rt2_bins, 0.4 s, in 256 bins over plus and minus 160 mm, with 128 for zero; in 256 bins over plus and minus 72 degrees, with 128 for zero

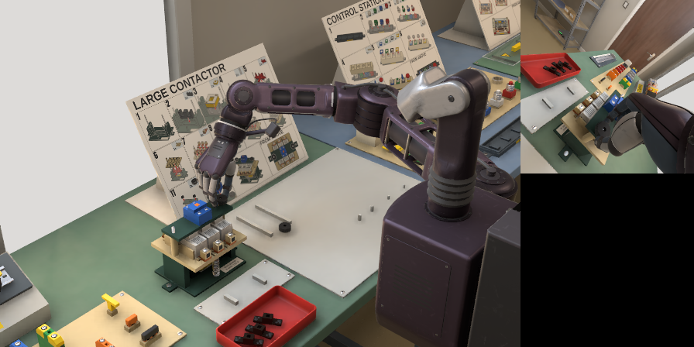R 540 -11 131, 0 0 -100, -13 99 0, 11, tips 12 23 104, 13 56 106, 6 37 61, -8 34 54, -18 33 49. Base. Camera -394 896 979, 58 -63 -52, -74 -67 -1

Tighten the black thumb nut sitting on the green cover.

0 129 127 127 127 128 92 255 128 130 127 128 127 127 128 128 126 128 128 127 129 128 127 128 128 128
